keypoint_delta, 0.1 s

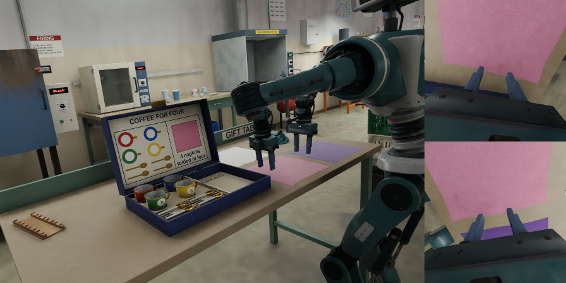R 357 396 1298, -8 100 -6, -62 -1 78, 50. L 175 401 1152, 7 100 6, 63 1 -78, 50. Base. Camera 449, -2 24 97, 100 10 0

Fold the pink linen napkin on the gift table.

R501515500499500501499500501 L500512500500500500500499500 B500500500
